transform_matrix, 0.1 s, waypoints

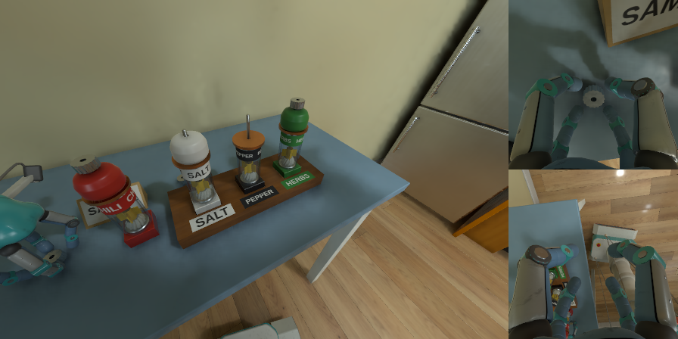R 296 -413 1124, -1 0 -100, -80 59 1, 49, tips 0 -31 123, 32 0 123, 0 32 123, -32 0 123. L 338 282 839, 0 0 -100, 68 -73 0, 40, tips 0 27 123, 26 0 123, 0 -27 123, -27 0 123. Base. Head -13 42. Camera 158 -18 1129, 73 -16 -67, -22 -98 0
right matrix: -0.595 -0.804 -0.012 0.296 -0.804 0.595 0.001 -0.413 0.006 0.010 -1.000 1.124; gripper: 0.049; thumb: 0.000 -0.031 0.123; index: 0.032 0.000 0.123; middle: 0.000 0.032 0.123; ring: -0.032 0.000 0.123
left matrix: 0.730 0.684 0.002 0.338 0.684 -0.730 0.000 0.282 0.001 0.001 -1.000 0.839; gripper: 0.040; thumb: 0.000 0.027 0.123; index: 0.026 0.000 0.123; middle: 0.000 -0.027 0.123; ring: -0.027 0.000 0.123
base: 0.000 0.000 0.000
head: -0.221 0.731

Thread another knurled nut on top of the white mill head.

right matrix: -0.594 -0.804 -0.012 0.296 -0.804 0.595 0.001 -0.413 0.006 0.010 -1.000 1.124
left matrix: 0.736 0.677 0.003 0.338 0.677 -0.736 0.000 0.282 0.002 0.002 -1.000 0.839; gripper: 0.030; thumb: 0.000 0.019 0.123; index: 0.019 0.000 0.123; middle: 0.000 -0.019 0.123; ring: -0.019 0.000 0.123
head: -0.222 0.729
